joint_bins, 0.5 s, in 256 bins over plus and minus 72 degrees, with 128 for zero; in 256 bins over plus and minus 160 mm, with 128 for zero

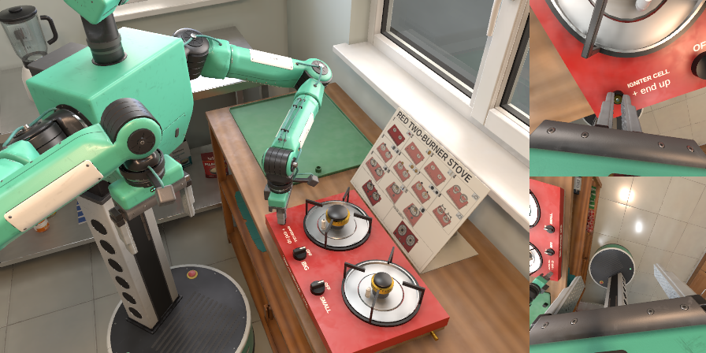R joints 118 65 -88 123 -64 106 -101, 421 -301 482, -1 0 -100, -30 -95 0, 110. L joints 61 43 -92 123 60 -83 98, 412 146 88, 1 -1 -100, 27 -96 1, 12. Torso joints 755. Base. Camera 876 -677 1055, -40 65 -65, 87 49 -6

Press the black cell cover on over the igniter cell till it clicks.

128 128 128 128 128 128 128 255 128 128 128 128 128 128 128 63 128 128 128 128
